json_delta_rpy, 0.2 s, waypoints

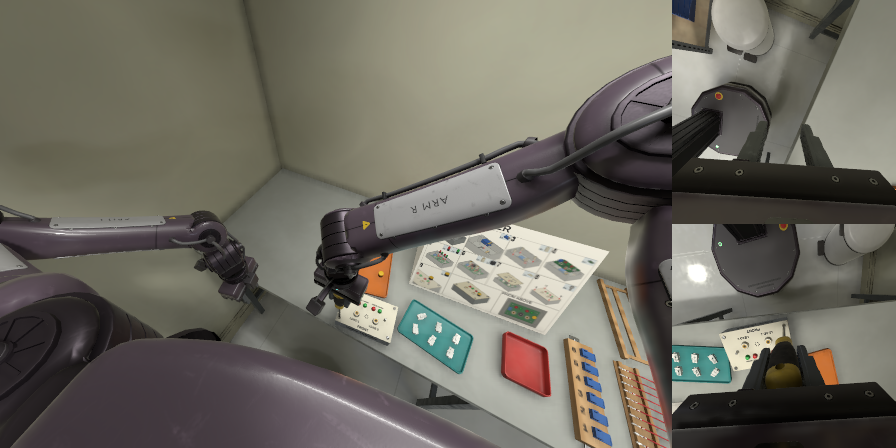R 330 94 203, -1 0 -100, 15 99 0, 33. L 292 366 103, 0 0 -100, 99 12 0, 42. Base. Head 20 50. Camera 126 31 755, 60 22 -77, 34 -94 0

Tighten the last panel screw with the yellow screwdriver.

{"right": {"position": {"x": 0.4, "y": -0.6, "z": -0.4}, "rotation": {"roll": 0.3, "pitch": 0.3, "yaw": -28.0}, "grip": 0.00}, "left": {"position": {"x": 0.0, "y": -0.2, "z": -0.1}}}
